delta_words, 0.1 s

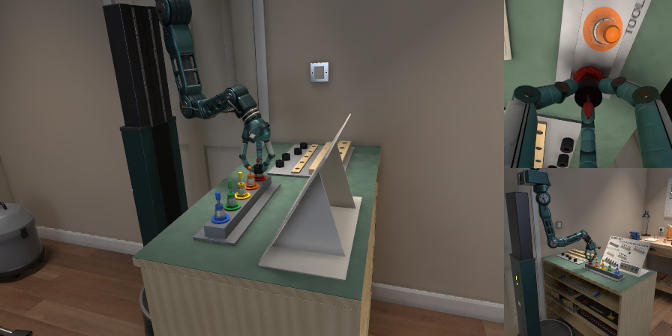R -3 384 1106, 0 100 0, -80 0 61, 32, tips 0 -24 152, 21 12 153, -21 12 152. Base. Camera 1332, -2 33 94, 100 7 0

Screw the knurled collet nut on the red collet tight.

R left 1 up 1 away 1 ccw 17 open 4t500498500i501500499m497502500 B500500500
